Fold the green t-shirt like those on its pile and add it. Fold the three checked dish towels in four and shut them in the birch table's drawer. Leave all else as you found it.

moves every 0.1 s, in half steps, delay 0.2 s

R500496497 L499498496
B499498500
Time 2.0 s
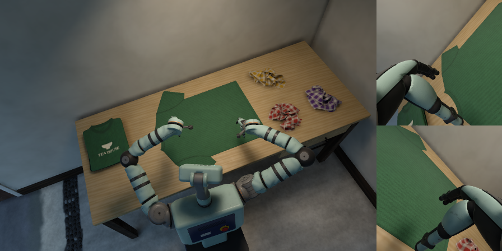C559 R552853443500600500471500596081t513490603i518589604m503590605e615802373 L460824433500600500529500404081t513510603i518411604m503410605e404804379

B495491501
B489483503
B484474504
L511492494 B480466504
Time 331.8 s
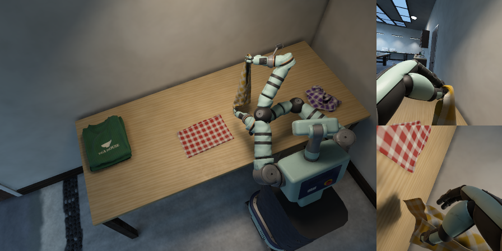C559 R558856476533557575409500541060t512503605i518576605m503576605e631831465 L559769504442547566581535547000t511465605i518460605m504461606e575800432

hold
hold
hold
hold
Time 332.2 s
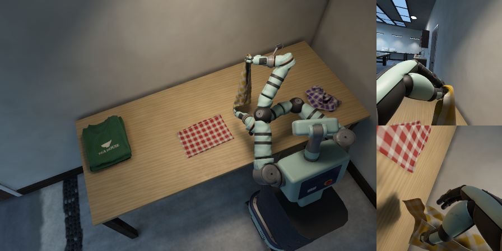C559 R558856476533557575409500541060t512503605i518576605m503576605e631831465 L559769504442547566581535547000t511465605i518460605m504461606e575800432

hold
hold
hold
hold
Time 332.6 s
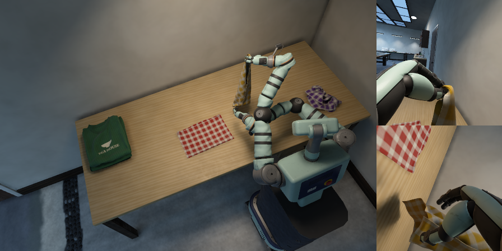C559 R558856476533557575409500541060t512503605i518576605m503576605e631831465 L559769504442547566581535547000t511465605i518460605m504461606e575800432

hold
hold
hold
R496506504
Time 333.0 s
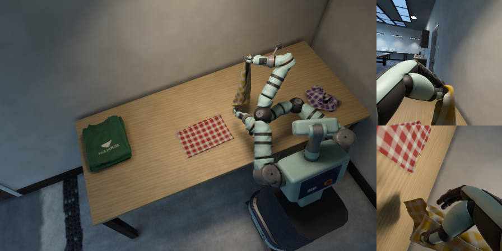C559 R558856476533557575409500541060t512503605i518576605m503576605e631831465 L559769504442547566581535547000t511465605i518460605m504461606e575800432

R492512511500502500500
R490514516500504500500
R490516516
R489516514500502500500
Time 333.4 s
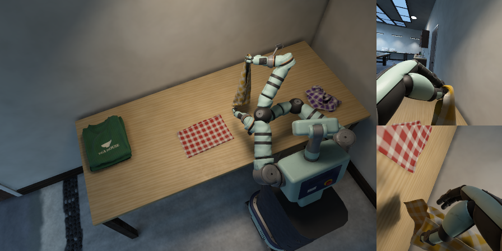C559 R556859478535558574409500542060t512503605i518576605m503576605e630832464 L559769504442547566581535547000t511465605i518460605m504461606e575800432

R490514513500502500500
R496508507
R500500500501500501500
hold
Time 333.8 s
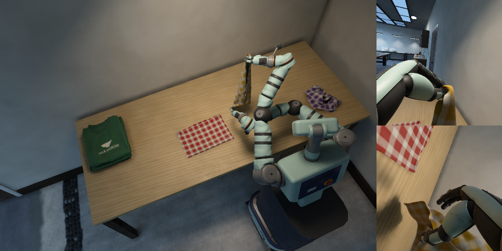C559 R554863481536557574410501543060t512503605i518576605m503576605e629834463 L559769504442547566581535547000t511465605i518460605m504461606e575800432

R503496497
R503496500t500503500i500496500m500497500
R506496508t500505500i500495500m500495500
R510496515t500502500i500498500m501500500
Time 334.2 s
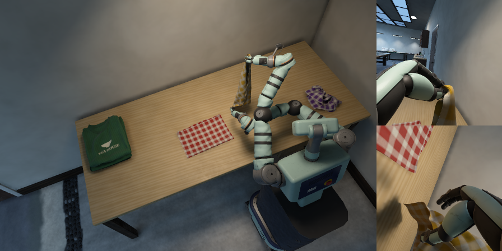C559 R554863482535557574410500543057t512504604i518574605m503574605e629834463 L559769504442547566581535547000t511465605i518460605m504461606e575800432

R511496520t501509500i499494501m500497500
R511496520t500502500i500499500m500498500
R514496520t500506500i500495500m500497500
R513496518t500498500i500501500m500499500
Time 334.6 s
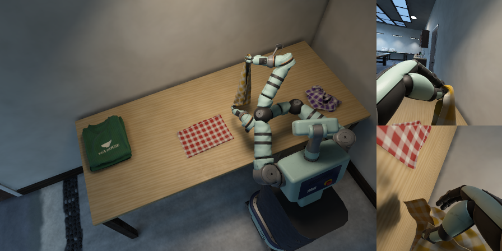C559 R556862486535557574410500543048t513510605i518569605m503571605e632833465 L559769504442547566581535547000t511465605i518460605m504461606e575800432

R513496518
R514496520t500497500
R516496518
R516496518
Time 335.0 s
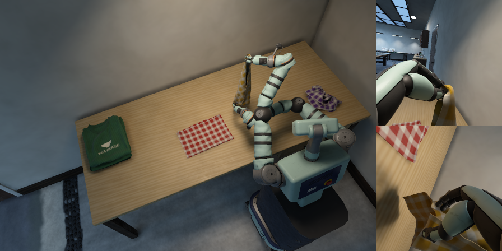C559 R559862491535557574410500543049t513509605i518570606m503571605e635833468 L559769504442547566581535547000t511465605i518460605m504461606e575800432

R516494518
R516494515e514492508
R510496507
hold
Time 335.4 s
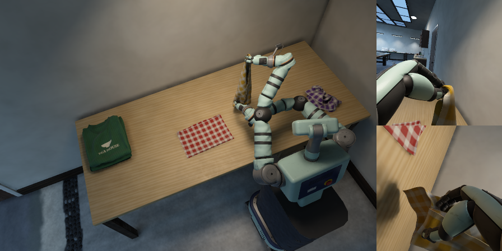C559 R561862495535557574410500543049t513508605i518570606m503571605e638833470 L559769504442547566581535547000t511465605i518460605m504461606e575800432

hold
hold
hold
hold
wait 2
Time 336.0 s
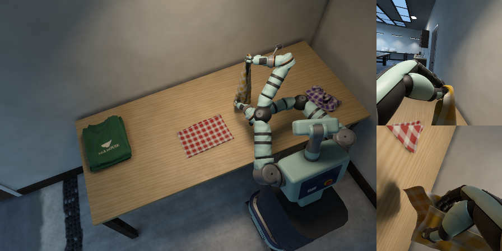C559 R562862495535557574410500543049t513508605i518570606m503571605e639832470 L559769504442547566581535547000t511465605i518460605m504461606e575800432

R503496500t500505500i500495500m500495500
R506496503
R504498501i500495500m500495500
Rt500504500i500495500m500495500
Rt500504500i500494500m500494500
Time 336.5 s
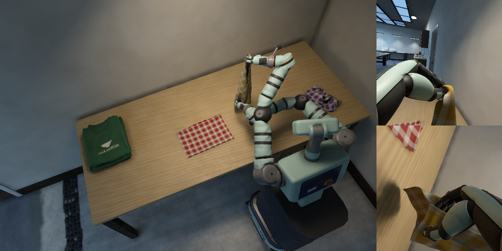C559 R562862496535557574410500543041t513512605i518566606m503566606e639832471 L559769504442547566581535547000t511465605i518460605m504461606e575800432

Rt500504500i500494500m500495500
Rt500504500i500494500m500494500
R501496499t500505500i500494500m500494500
Rt500505500i500494500m500494500
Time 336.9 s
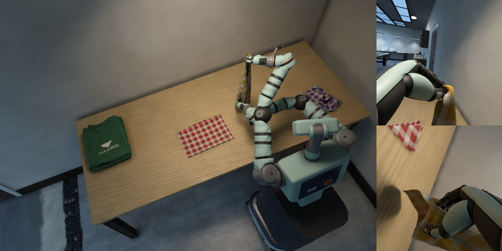C559 R562862496535557574410500543030t513517605i518559606m503559606e639832471 L559769504442547566581535547000t511465605i518460605m504461606e575800432

Rt500505500i500494500m500494500
Rt500505500i500494500m500494500
Rt500505500i500494500m500494500
Rt500505500i500494500m500494500
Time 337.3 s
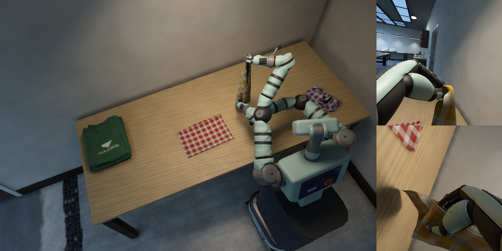C559 R562862496535557574410500543017t513522605i518551606m503552606e639832471 L559769504442547566581535547000t511465605i518460605m504461606e575800432

Rt500506500i500493500m500494500
Rt500506499i500493499m500494499
Rt499506499i500493498m500494499
Rt499505500i500494498m500494500
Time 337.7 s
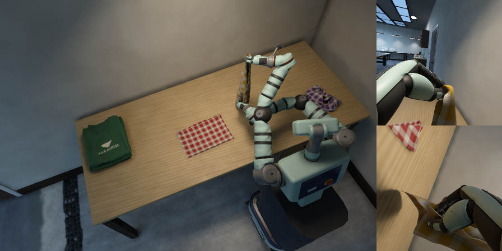C559 R562862496535557574410500543003t513529605i518544606m503545606e639832471 L559769504442547566581535547000t511465605i518460605m504461606e575800432

Rm500495500
Rt500507498m500497498
Rt502520492i498487494m501492495
Rt503531485i497480490m501489493
